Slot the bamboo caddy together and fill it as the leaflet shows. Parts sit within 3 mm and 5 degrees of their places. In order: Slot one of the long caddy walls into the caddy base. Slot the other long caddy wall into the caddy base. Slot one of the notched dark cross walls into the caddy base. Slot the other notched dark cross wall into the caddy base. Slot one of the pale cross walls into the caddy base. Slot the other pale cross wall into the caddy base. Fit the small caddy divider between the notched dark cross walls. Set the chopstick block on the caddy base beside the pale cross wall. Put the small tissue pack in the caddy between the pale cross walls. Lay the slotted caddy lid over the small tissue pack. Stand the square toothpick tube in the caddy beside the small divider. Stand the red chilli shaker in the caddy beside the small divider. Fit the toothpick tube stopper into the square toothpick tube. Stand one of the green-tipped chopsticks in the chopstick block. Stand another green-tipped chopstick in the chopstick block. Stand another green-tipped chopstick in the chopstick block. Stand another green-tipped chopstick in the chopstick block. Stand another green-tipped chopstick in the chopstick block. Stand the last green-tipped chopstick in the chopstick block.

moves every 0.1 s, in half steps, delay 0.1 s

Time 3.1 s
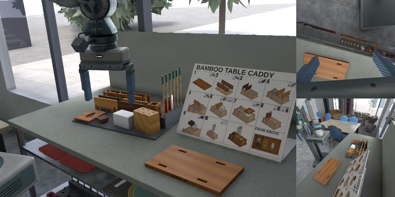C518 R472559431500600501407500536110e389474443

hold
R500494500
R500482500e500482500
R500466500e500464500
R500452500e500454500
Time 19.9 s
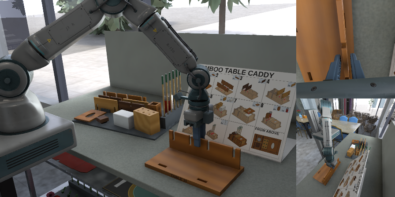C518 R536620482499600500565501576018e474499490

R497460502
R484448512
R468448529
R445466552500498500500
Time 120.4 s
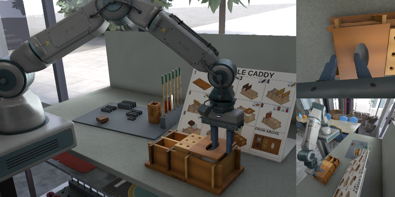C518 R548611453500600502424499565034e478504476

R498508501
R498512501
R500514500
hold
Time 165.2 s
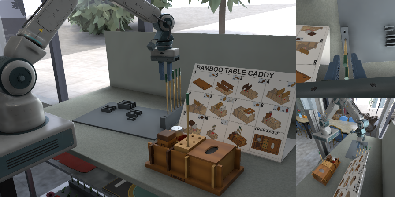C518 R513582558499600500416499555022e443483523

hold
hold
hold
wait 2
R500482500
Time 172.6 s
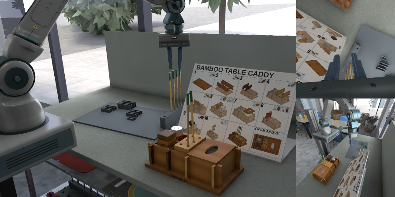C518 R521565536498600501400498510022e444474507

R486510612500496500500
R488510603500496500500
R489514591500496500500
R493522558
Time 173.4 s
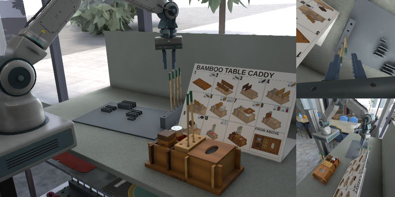C518 R517572564498600500400498506022e446485522

hold
hold
hold
R499514498502498499500
R498528497503498498500
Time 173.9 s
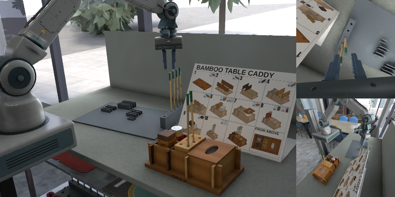C518 R517572564498600500400498506022e446485522

R498536497
R499534498
R500532500
R500528500
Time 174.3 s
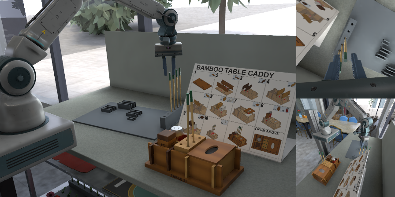C518 R517579564499600501400499505022e447486522

R500518500
hold
hold
R500498500500500500478
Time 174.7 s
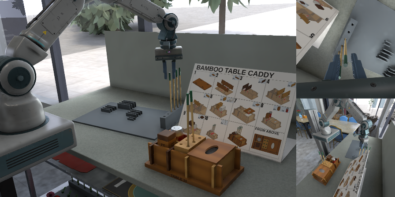C518 R517582564499600501400499505022e448487523

hold
hold
hold
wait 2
R500482500
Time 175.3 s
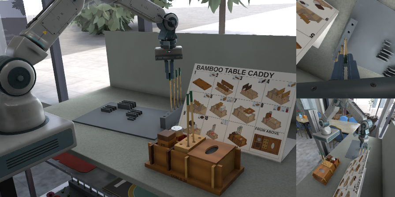C518 R517582564499600501400499505006e448487523

R500462500
R500448500
R499446498
R501442497e485484495
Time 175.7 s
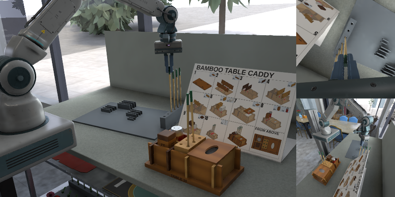C518 R517574564499600502400499505006e446485522

R503438489
R505440462500502500500
R513448429500504500500
R519466404500504500500
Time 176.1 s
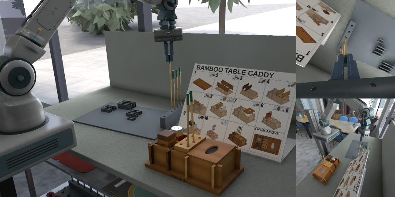C518 R518561559500600502400499506006e443480519

R521482396500504500500
R520490394500506500500
R521490392
R522492389498504501500
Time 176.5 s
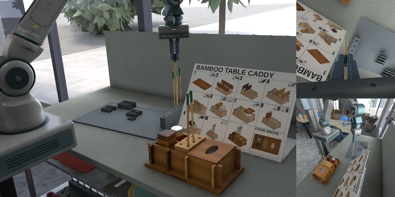C518 R522557537500600502400500510006e443474508

R520492390498506501500
R521490392500506500500
R521490392500504500500
R521492392500504500500
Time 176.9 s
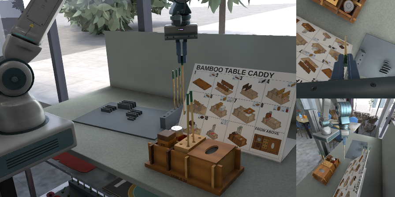C518 R527555513500600502401500513006e444471499

R522492393500504500500
R521490392500504500500
R519492393500504500500e516504469
R520494402499506498500
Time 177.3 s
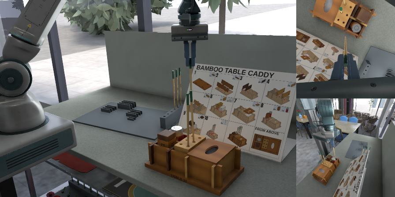C518 R531554490500600502401499516006e446470490

R518500417
R510514447
R503526475
R501520495
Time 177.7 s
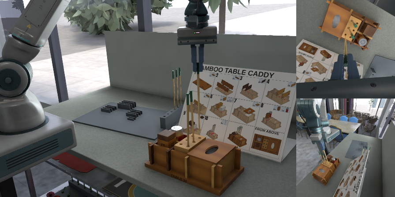C518 R534555475500600502402500518006e450472485

hold
hold
hold
R498510501501502502507
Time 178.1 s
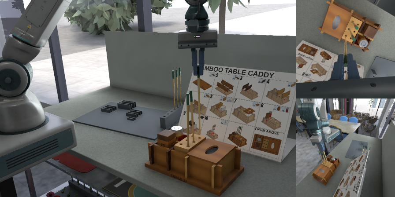C518 R534557474501600502402500518006e451472485

R498520501
R500526500
R500526500
R500538500
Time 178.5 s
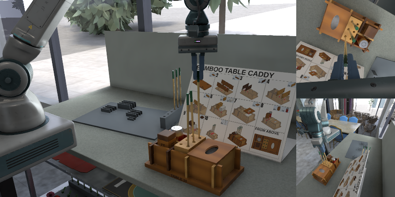C518 R534561475500600502402499519007e452473485

R500548500
R500548500
R500538500
R497522499
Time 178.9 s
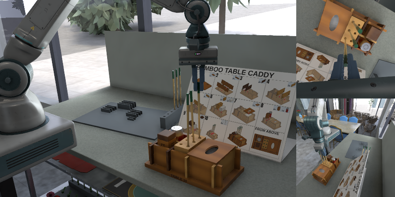C518 R534570475500600502402499519007e455475485

R500506500
hold
hold
R500506500500500500509
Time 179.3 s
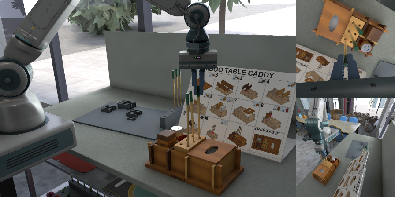C518 R534572475500600502402499519007e455476485

R500512500
R500510500500500500509
R500504500500500500509
R500500500500500500509
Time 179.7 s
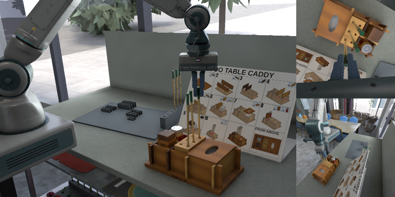C518 R534574475500600502402499519007e456477485

R500500500500500500512
hold
hold
hold
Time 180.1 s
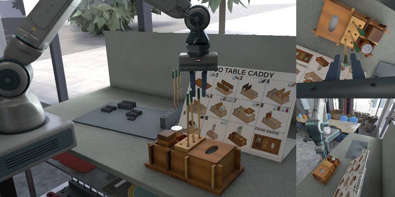C518 R534574475500600502402499519019e456477485

hold
hold
hold
R500478500
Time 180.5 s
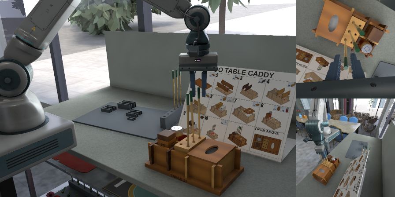C518 R534574475500600502402499519019e456477485

R501456502
R500438504
R498436515
R493458551500498500500
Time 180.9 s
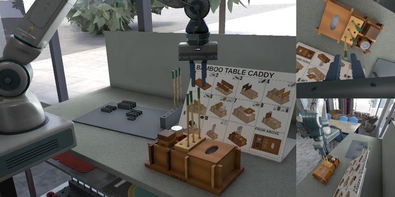C518 R534564475500600502402500519019e453475485

R489484586500496500500
R485504610499494503500
R485508614
R487508613500496500500e489508551
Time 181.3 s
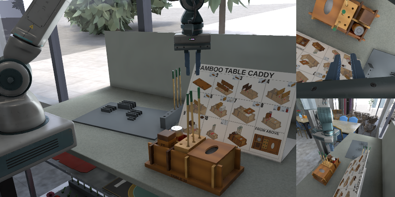C518 R532561494499600502401499516019e450473490

R487508613500496500503
R485510614500496500500
R484510613500496500500
R486508612500496500500
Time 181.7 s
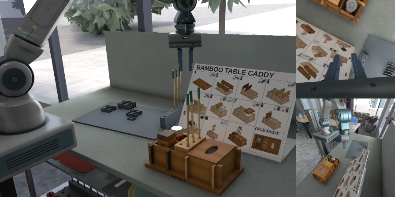C518 R529563518499600502401499513022e448475501

R484508613499496503500
R485508614501494502500
R487510613500494500500
R487508613
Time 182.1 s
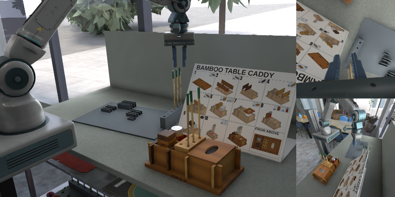C518 R525565542498600501401498510022e448479511

R486510612500496500500
R486512604
R488514589500496500500
R493522558
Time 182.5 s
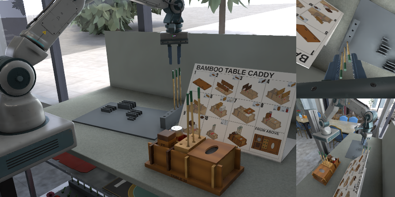C518 R522567565498600500400498507022e449487521

R497530525
R499520505
hold
R500500500
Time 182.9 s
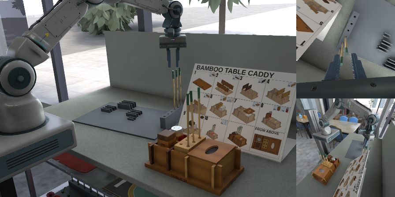C518 R522571570498600500400498506022e450492525

hold
hold
hold
R497514499
R495528499501498497500
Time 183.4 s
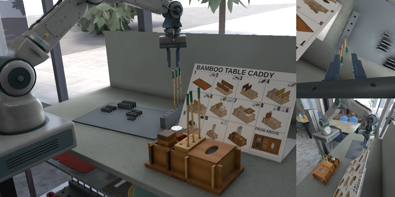C518 R522572570498600501400498506022e450492525

R495536499
R497534499
R500534500
R502530499
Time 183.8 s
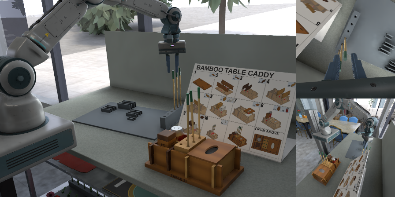C518 R521578570499600501400499506022e450492526

R499516498
R499504498
hold
R500500500500500500478
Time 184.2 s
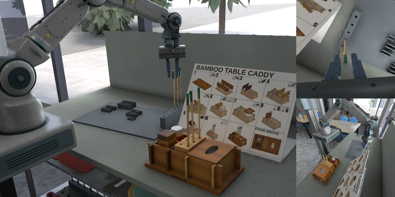C518 R521582570499600501400499506022e451494527

hold
R500500500
hold
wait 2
R500482500
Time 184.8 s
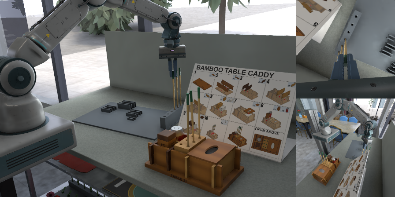C518 R521582570499600501400499506006e451494527

R500464500e490488499
R500450500e487486498
R500448500
R501444497
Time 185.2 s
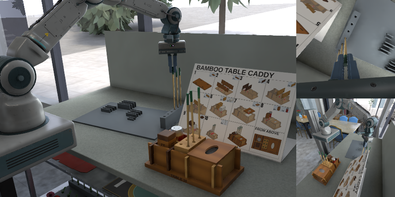C518 R521576570499600501400499506006e449492526

R501442490
R499440468500498500500
R500440442500494500500
R498456415500492500500
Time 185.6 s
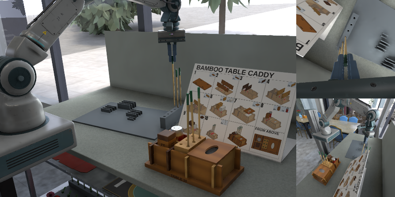C518 R521564568499600501400499505006e447487523

R496476400500490500500
R497486394500488500500
R497488394500488500500
R497488394500488500500
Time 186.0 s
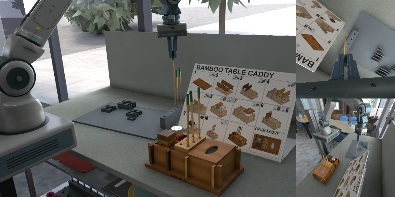C518 R520557548500600501400500498006e443476512

R497486394498488501500
R497486394498488501500
R497488394500488500500
R497488394500490500500
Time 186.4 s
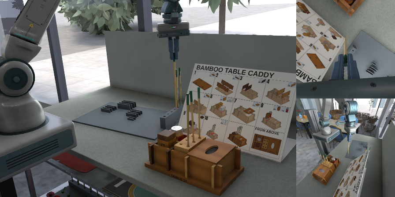C518 R520554525499600501401500489006e440469500

R497486394500490500500
R497486394500488500500
R499486393500488500500
R497488394498488501500
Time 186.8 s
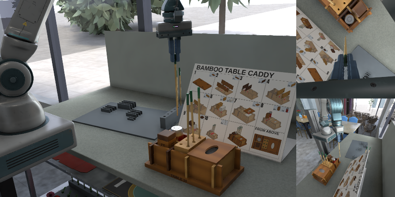C518 R519551503500600502402500480006e437465490

R497488394500488500500
R497488394500488500500e497494472
R496492397500490500500
R499514417500492500500
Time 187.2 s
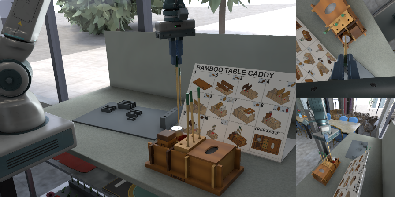C518 R519549480500600502404500472006e435463483

R499536440500494500500
R499542468
R500536488
R500522500
